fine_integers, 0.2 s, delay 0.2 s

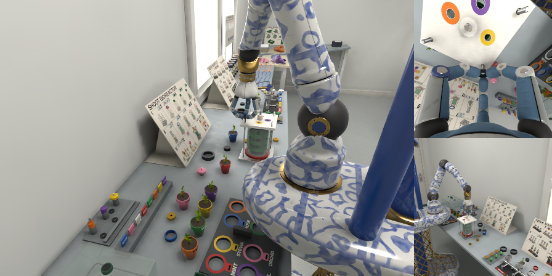R 333 -251 204, 0 0 -100, -15 99 0, 13, tips 0 -14 132, 12 8 132, -12 8 132. Base. Camera 60 607 602, 40 -78 -48, -89 -45 -2
33345,-25118,20379,2347,-31324,-41,1288,0,-1416,13168,1173,817,13173,-1244,815,13237,0,0,0

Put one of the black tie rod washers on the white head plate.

33227,-25246,20148,2349,-31399,107,0,0,-1205,13051,671,624,12872,-645,619,12843,-3,-3,-1
